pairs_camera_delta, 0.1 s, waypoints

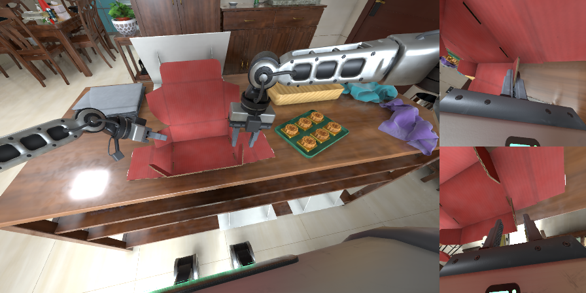R 71 -13 454, -10 69 71, 99 5 10, 43. L -212 -35 542, 59 14 80, -76 -24 61, 2. Base. Head -12 50. Camera 439, 0 -64 -77

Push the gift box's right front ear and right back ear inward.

R: position x=+0 y=-14 z=-8 rotation rx=-1.0 ry=+9.7 rz=+10.8 grip=+15 | L: position x=+0 y=+1 z=+1 rotation rx=-0.1 ry=-0.5 rz=-0.1 grip=-2 | base forward=+0 left=+0 turn_left=+0.0 | head pan=+0.1 tilt=+0.0
